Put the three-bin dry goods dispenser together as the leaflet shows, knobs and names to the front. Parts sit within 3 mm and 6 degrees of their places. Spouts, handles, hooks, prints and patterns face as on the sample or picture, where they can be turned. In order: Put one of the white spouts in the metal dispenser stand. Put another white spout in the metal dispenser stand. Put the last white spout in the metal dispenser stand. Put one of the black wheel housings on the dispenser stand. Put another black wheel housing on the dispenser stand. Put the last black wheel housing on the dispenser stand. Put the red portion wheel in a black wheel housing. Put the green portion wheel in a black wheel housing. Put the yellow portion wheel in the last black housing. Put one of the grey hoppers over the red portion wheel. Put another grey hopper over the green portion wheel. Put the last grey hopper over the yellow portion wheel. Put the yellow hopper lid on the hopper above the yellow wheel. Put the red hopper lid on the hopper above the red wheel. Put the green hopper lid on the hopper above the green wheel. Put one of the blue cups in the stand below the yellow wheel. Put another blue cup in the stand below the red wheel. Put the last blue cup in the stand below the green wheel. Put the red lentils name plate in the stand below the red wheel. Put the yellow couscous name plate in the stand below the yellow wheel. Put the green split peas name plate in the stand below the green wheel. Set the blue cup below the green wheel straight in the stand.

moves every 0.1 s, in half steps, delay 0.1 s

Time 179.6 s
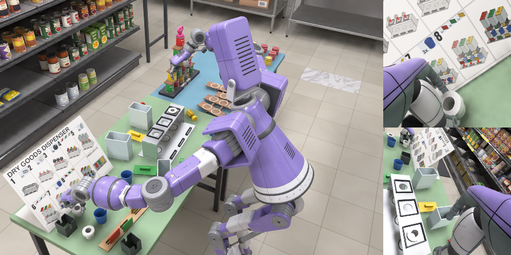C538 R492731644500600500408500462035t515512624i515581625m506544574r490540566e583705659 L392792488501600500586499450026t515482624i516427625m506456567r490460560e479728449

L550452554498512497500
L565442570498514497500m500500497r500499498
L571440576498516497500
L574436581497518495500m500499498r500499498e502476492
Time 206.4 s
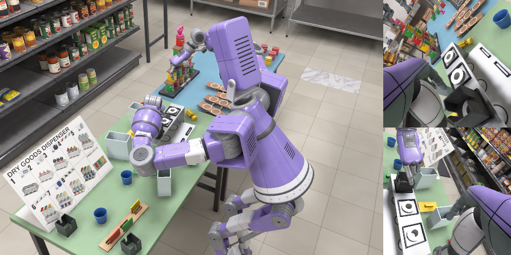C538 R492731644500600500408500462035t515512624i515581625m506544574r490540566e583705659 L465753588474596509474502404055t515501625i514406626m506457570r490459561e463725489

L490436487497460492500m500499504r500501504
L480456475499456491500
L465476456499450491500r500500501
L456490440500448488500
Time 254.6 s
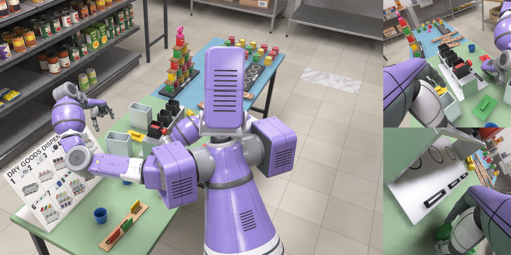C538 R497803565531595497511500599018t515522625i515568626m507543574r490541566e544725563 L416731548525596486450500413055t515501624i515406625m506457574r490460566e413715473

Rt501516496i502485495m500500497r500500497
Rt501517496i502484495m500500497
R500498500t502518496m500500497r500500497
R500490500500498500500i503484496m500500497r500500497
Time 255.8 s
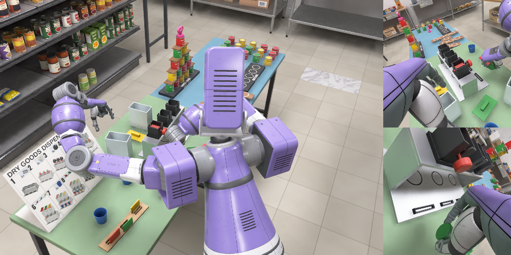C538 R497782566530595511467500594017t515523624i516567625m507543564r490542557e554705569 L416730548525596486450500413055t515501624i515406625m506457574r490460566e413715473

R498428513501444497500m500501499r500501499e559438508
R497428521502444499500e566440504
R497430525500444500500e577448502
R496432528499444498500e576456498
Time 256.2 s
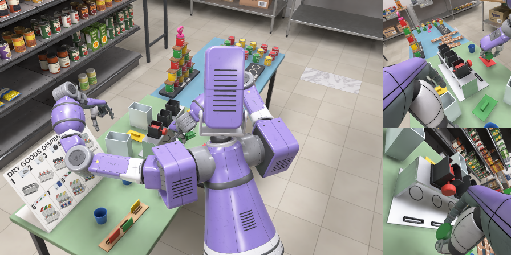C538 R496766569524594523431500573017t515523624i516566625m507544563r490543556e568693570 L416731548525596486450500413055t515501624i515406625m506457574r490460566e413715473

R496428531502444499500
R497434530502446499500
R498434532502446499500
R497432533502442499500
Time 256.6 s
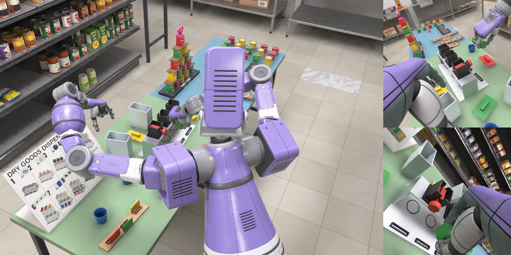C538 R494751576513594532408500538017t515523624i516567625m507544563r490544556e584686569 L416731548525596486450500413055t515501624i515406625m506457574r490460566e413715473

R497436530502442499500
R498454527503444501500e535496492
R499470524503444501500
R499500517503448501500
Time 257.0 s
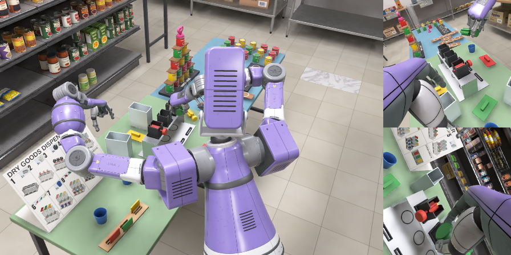C538 R493738583496593536400500490017t515523624i516567625m507544563r490544556e593685567 L416731548525596486450500413055t515501624i515406625m506457574r490460566e413715473

R502524511503452501500
R503540505502458499500
R501544502502464499500
R500536500500474500500
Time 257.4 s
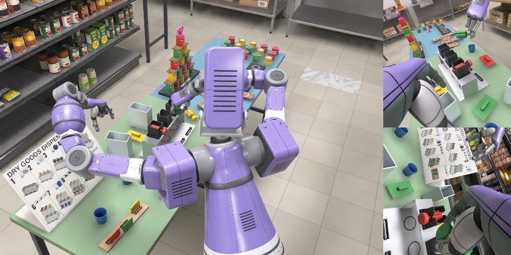C538 R493745585485593534408500460017t515523624i516567625m507544563r490544556e594695570 L416731548525596486450500413055t515501624i515406625m506457574r490460566e413715473

R503522501500484500500
R503510501
hold
R499500498t503517496m500501500
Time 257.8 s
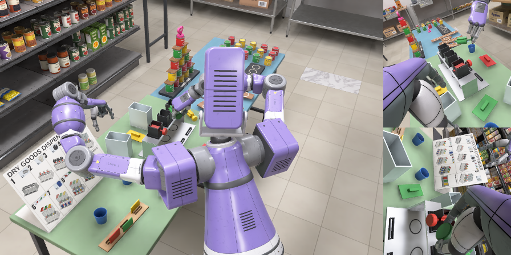C538 R493748585482593533412500453017t515523624i516567625m507544563r490544556e594699570 L416730548525596486450500413055t515501624i515406625m506457574r490460566e413715473

hold
hold
B500498502
B501495504
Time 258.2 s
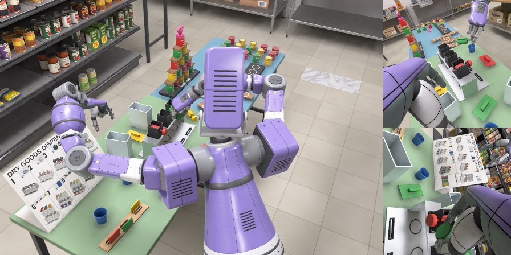C538 R493748584482593533412500453018t517523624i516566625m507545563r490544556e594698571 L416731548525596486450500413055t515501624i515406625m506457574r490460566e413715473

B502492507
B502489511
B502486514
Rt500517496 B503483517
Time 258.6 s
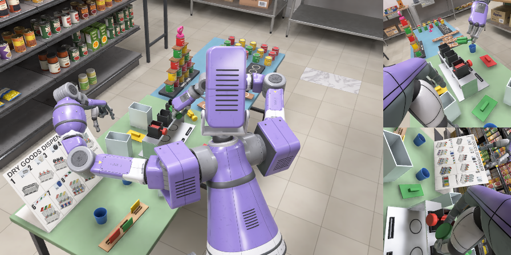C538 R493748586481593532413500450018t517523624i516566625m507545563r490544556e594698575 L418731546526596487453500412055t515501624i515406625m506457574r490460566e417715472

B504480519
B504477522
B504475524
B505473527
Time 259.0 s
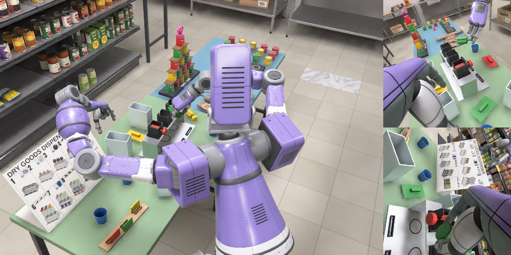C538 R493748587480593531416500446018t516523624i516566625m507545563r490544556e595698584 L420731544527596488458500409055t515501624i515406625m506457574r490460566e424715469

B506471528
B506468530
B507466533
B507465535
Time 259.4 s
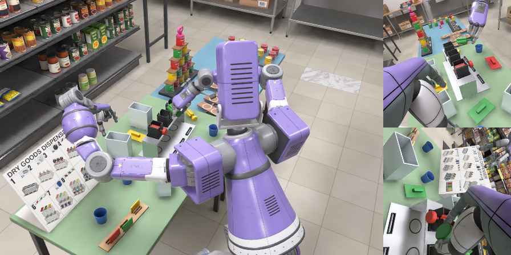C538 R493748591477593529422500437018t516523624i516566625m507545563r490544556e595698596 L425731540528596491468500405055t515501624i515406625m506457574r490460566e436715466

B507465534
B507463536
B507462536
B508461538
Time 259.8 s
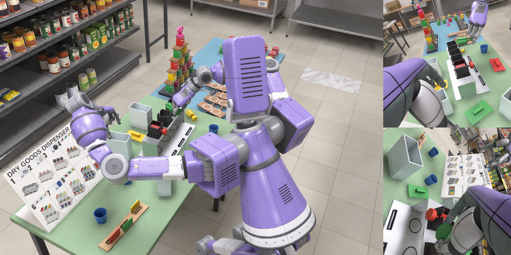C538 R492748594474593526429500429018t516523624i516566625m507545563r490544556e593698611 L430731536529596494478500402055t515501624i515406625m506457574r490460566e449715464

B508461538
B508461538
B508462537
B507463536
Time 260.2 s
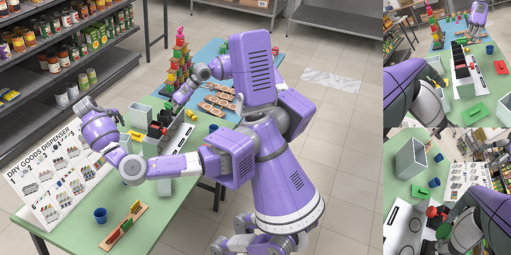C538 R491748598471593523438500421018t516523624i516566625m507545563r490544556e589698626 L436730533529596497490500401055t515501624i515406625m506457574r490460566e463715463

B507464535
B507464535
B507466533
B506468531
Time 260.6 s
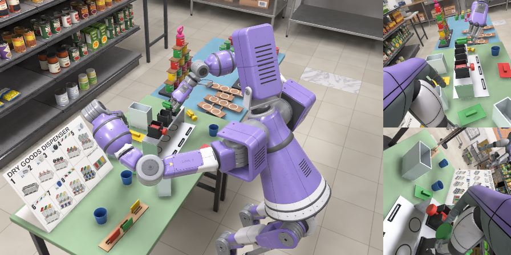C538 R490748601468593520447500415018t516523624i516566625m507545563r490544556e584698639 L442730531529596500500500400055t515501624i515406625m506457574r490460566e476715464

B506470530
B505471528
B505473526
B504476523
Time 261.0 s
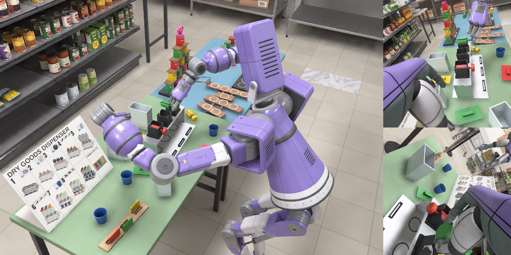C538 R488748603467593517455500411018t516523624i516566625m507545563r490544556e579698650 L447731529529596503509500400055t515501624i515406625m506457574r490460566e487715466

B504479520
B503482518
B503485515
R500500500 B502488512
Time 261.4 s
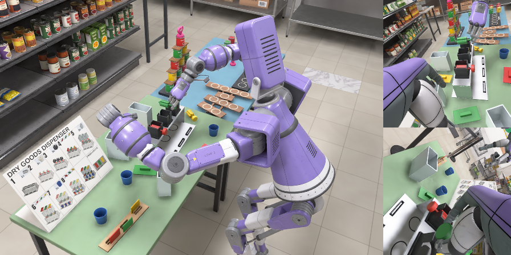C538 R487748605466593515460500409018t516523624i516566625m507545563r490544556e575698656 L450730529529596505514500401055t515501624i515406625m506457574r490460566e494715467

B502490509
B501493506
hold
hold
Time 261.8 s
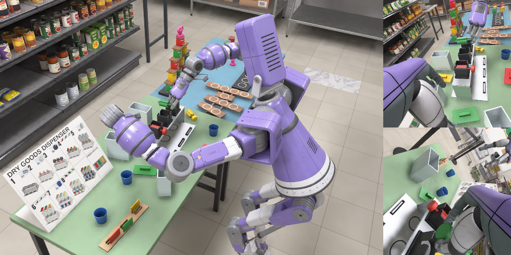C538 R487748606466593514461500408018t516523624i516566625m507545563r490544556e574698659 L451731529529596505516500401055t515501624i515406625m506457574r490460566e496715468

hold
hold
hold
hold
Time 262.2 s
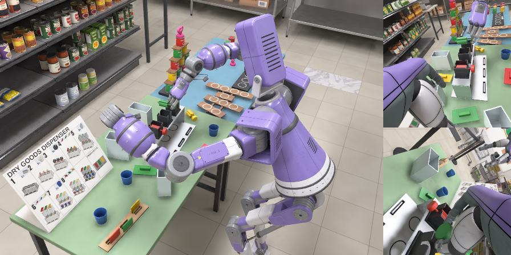C538 R487748605466593514461500408018t516523624i516566625m507545563r490544556e574698658 L451731528529596505516500401055t515501624i515406625m506457574r490460566e496715468

hold
R499506498
R500516500
R500528500
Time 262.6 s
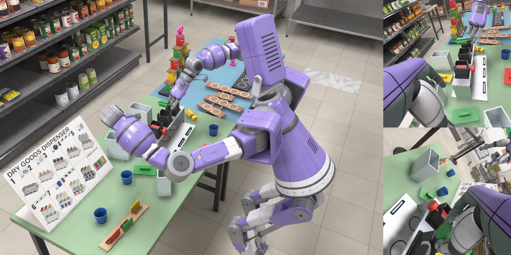C538 R487750605466593514461500408018t516523624i516566625m507545563r490544556e574699659 L451731528529596505516500401055t515501624i515406625m506457574r490460566e496715468

R498534501
R497530499
R499520498
hold
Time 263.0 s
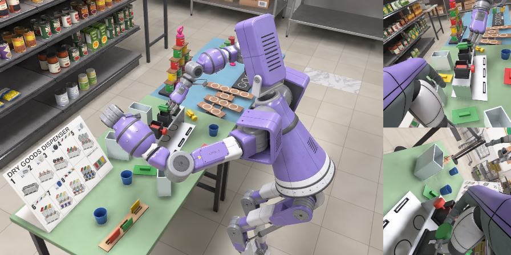C538 R487756605466593514461500408018t516523624i516566625m507545563r490544556e573702659 L451731528529596505516500401055t515501624i515406625m506457574r490460566e496715468

R500502500
hold
hold
R503508501501498502500
R504516500502498503500
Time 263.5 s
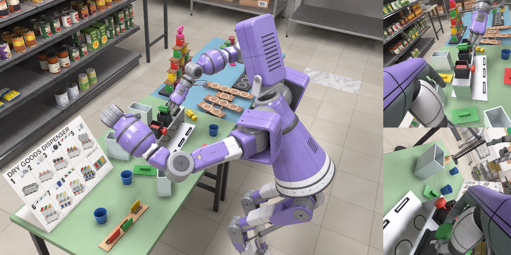C538 R487757605465593514461500408018t516523624i516566625m507545563r490544556e573703659 L451731528529596505516500401055t515501624i515406625m506457574r490460566e496715468

R503524501
R500530500e497506499
R500536500
R500538500
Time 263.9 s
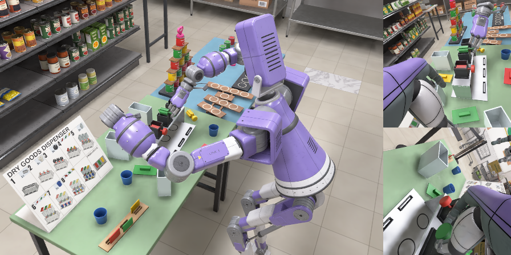C538 R487764605464592515462500407018t516523624i516566625m507545563r490544556e573705659 L451731528529596505516500401055t515501624i515406625m506457574r490460566e496715468

R500536500
R500530500
R500516500
hold
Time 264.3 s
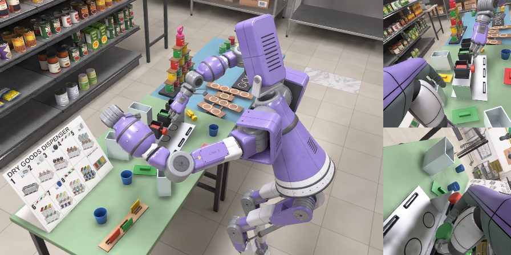C538 R487770605464592515462500407018t516523624i516566625m507545563r490544556e573708659 L451731528529596505516500401055t515501624i515406625m506457574r490460566e496715468

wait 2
R500500500t501509498i501491498
Rt499500500i500499500
Rt500499500i500501500
Rt500498500i500502500
